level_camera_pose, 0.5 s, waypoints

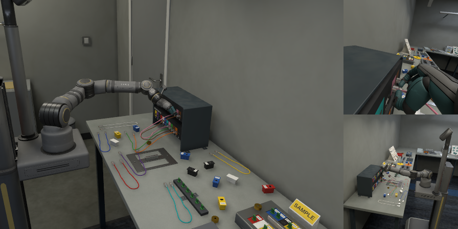R 46 519 1332, 62 78 9, 33 -16 -93, 2, tips 14 28 90, 15 48 92, 5 38 53. Base. Camera 706, 2 36 93, 100 -5 0
R511630583562578509533484407002t500500500i500500500m500500500 B500500500

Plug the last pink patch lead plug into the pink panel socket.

R513630584562578509533484407000t504517491i504484489
